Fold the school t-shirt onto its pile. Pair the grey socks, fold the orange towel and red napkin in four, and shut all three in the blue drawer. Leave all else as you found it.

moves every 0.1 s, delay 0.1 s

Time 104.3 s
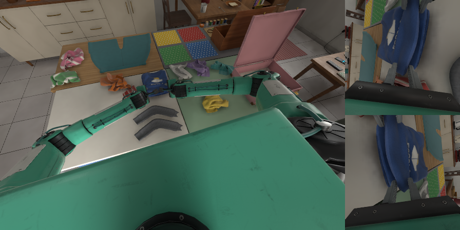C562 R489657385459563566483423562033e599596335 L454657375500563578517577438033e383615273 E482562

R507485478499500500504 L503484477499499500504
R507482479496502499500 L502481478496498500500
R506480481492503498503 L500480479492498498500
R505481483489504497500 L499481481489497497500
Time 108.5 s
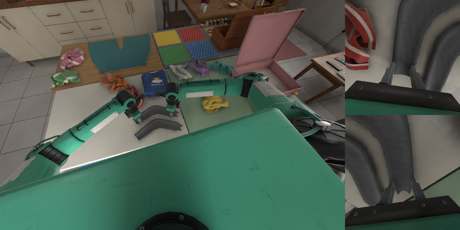C562 R498672344500600500521500598040e589600337 L441672331500600500565500424037e378619263 E482562

hold
hold
L501499500
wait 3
R500500499 L500500499
R500501499 L500501499
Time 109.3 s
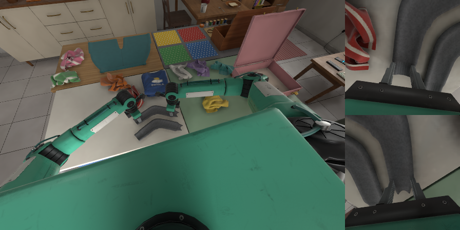C562 R498672344500600500521500598040e589600337 L442672331500600500565500424037e379619263 E482562

R500501499 L500502499
R500501499
R500502499 L500501499
R500502499 L500502499
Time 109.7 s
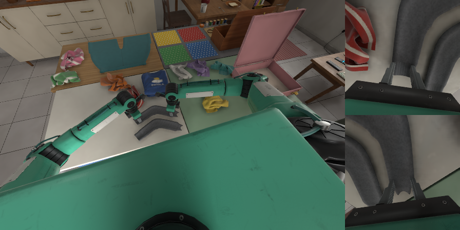C562 R498673344500600500521500598040e589601337 L442673331500600500565500424037e379619263 E482562

R500501499501500500497 L501502499
R500501499 L501502499
R500501499500500501493 L500502499501500500493
R500501499
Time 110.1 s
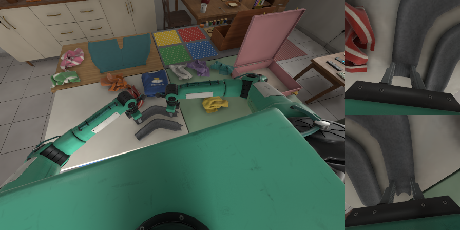C562 R498674344500600500521500598030e589601337 L442675331500600500565500424034e379620262 E482562

R501502499500500500500 L500501499
R500502499 L500502499
R500502499500500500494 L500502499500500500494
hold
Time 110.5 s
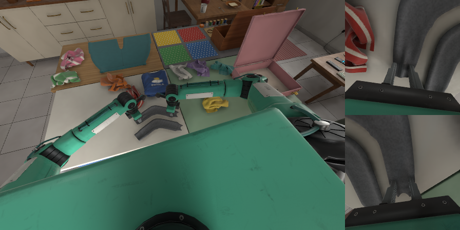C562 R498675344499600500521500598024e589602337 L442675332500600501565500424024e379620263 E482562

hold
hold
R501502500500500499493 L500502499500500500493
hold
R501501499
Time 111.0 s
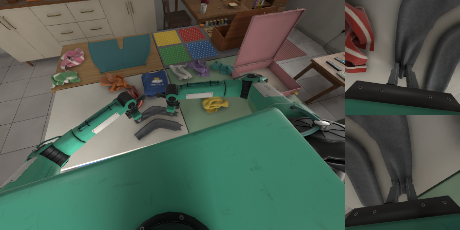C562 R498675344500600500521500598017e589602337 L442675332500600501565500424017e379620263 E482562

hold
R501502499500500500494 L500502499500500501494
L500501499
hold
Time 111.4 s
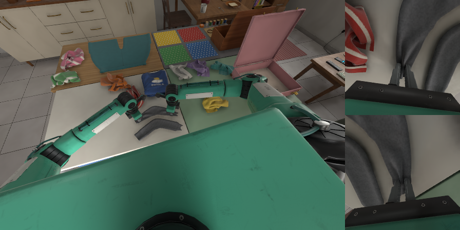C562 R498675344500600500521500598012e589601337 L442675332500600501565501424012e379620263 E482562

R501501499
R501501499500500500494 L499502499500500500494
R500501499500500500494 L499502499500500500494
hold
R501502500 L500501499
